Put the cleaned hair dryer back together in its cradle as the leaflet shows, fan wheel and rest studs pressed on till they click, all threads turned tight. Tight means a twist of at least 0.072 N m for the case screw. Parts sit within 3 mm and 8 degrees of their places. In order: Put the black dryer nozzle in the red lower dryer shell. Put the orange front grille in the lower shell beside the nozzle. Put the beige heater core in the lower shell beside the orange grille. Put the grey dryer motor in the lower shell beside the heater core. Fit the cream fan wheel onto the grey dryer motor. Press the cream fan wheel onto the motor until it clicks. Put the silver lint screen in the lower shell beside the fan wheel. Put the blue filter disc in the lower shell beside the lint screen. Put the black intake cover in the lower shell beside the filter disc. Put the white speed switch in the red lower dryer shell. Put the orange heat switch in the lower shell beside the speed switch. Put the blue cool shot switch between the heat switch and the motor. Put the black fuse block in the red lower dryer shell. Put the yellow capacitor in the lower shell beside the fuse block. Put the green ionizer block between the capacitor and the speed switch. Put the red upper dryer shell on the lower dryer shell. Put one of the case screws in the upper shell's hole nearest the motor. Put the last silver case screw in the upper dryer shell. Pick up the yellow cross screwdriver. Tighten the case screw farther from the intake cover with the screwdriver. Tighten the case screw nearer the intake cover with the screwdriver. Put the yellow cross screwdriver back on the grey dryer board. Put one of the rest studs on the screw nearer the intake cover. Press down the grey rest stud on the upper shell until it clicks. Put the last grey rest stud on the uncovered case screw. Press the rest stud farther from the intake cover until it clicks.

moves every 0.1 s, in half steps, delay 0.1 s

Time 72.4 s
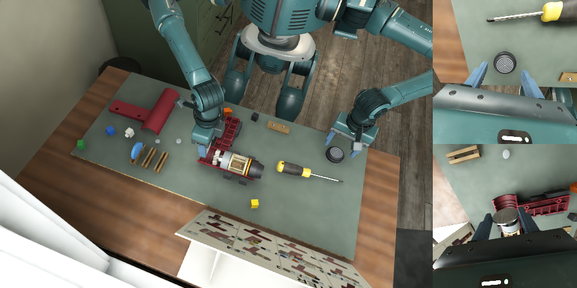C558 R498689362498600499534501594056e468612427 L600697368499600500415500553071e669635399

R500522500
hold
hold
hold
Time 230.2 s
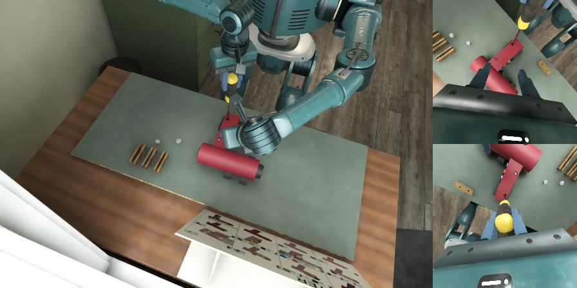C558 R514659393500600498406499467028e454607440 L517670364483579559596500527060e584626379

R499470496500478502500
R498478490500458502500
R496490484500440500500
R495496481500428500500
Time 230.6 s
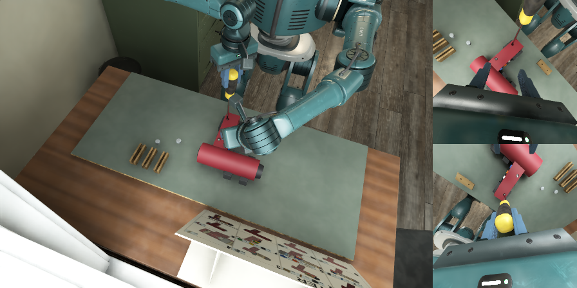C558 R514654392499600499415499448028e455606439 L517670364483579559596500527060e584626379

R493500481500422500500
R493500481500418502500
R493500481500420502500
R495498481500420500500
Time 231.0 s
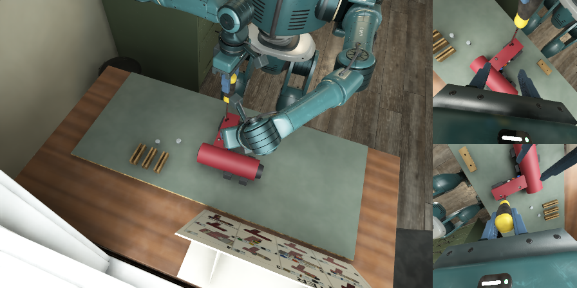C558 R513654388499600499455499411028e455610437 L517670364483579559596500527060e584626379

R495500481500420500500
R493500481500420502500e506506492
R493500481500418502500e507502494
R495500481500418500500
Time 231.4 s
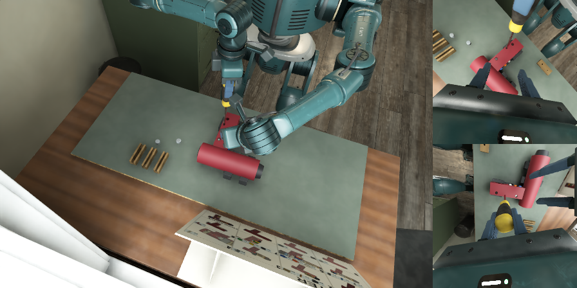C558 R512654385499600499504499400028e457612435 L517670364483579559596500527060e584626379

R495500481500420500500
R493500481500420500500
R493500481502420500500
R495500481502418500500
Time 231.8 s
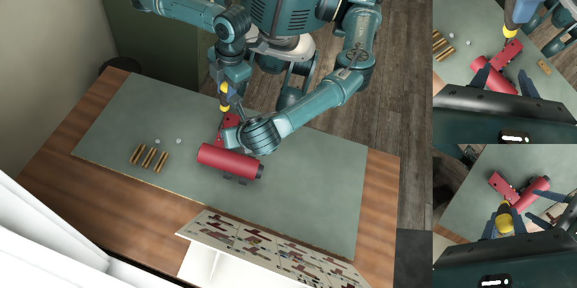C558 R510654380499600499565500424028e458614433 L517670364483579559596500527060e584626379

R495500481500418500500e509500494
R493500481500420500500e510484498
R494498483500422500500e510486498
R496498483500426500500
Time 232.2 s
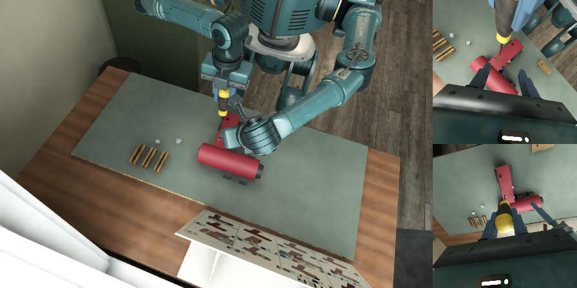C558 R509654376499600500596501473028e460614431 L517670364483579559596500527060e584626379

R497500486500440500500
R498500490500458500500
R499500496500478500500
hold
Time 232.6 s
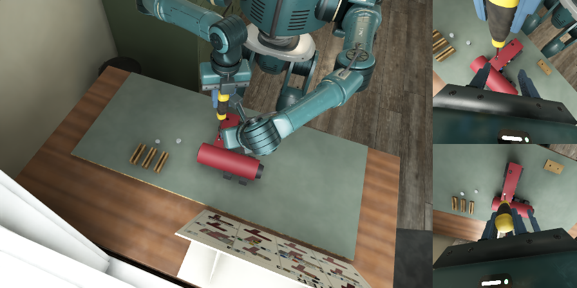C558 R508654373499600500599501517028e462614430 L517670364483579559596500527060e584626379

hold
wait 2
R498510500
R498518500
R498522500
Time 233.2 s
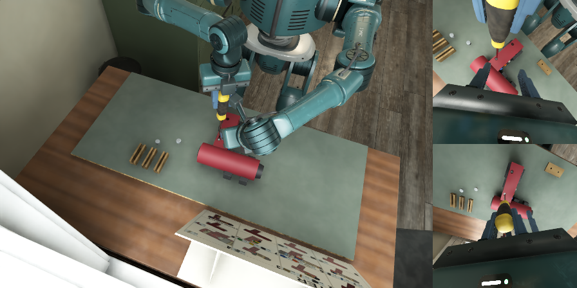C558 R508655373499600500598501520028e462615430 L517670364483579559596500527060e584626379

R500520500500502500500
R500514500500510500500
R498508499500526502500
R498508499500562500500
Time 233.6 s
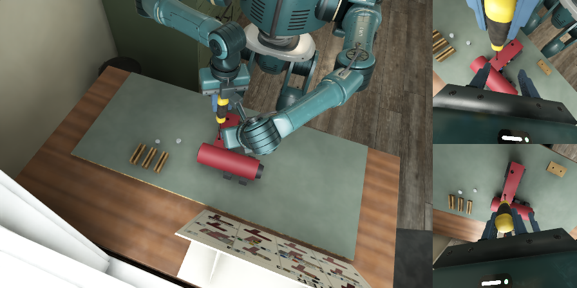C558 R508657373499600500599501517028e461616430 L517670364483579559596500527060e584626379

R498508499500598500500
R498508500500614500500
R498508500500620500500
R498508500500620500500e494488508
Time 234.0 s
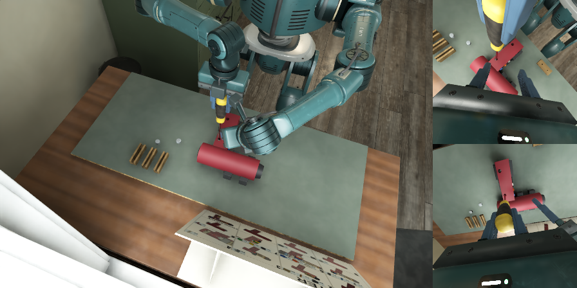C558 R507658373500600500590501457028e461616431 L517670364483579559596500527060e584626379

R498508500500620500500e496486507
R498508500500622500500e496488507
R498508500500622500500
R498508500500622500500
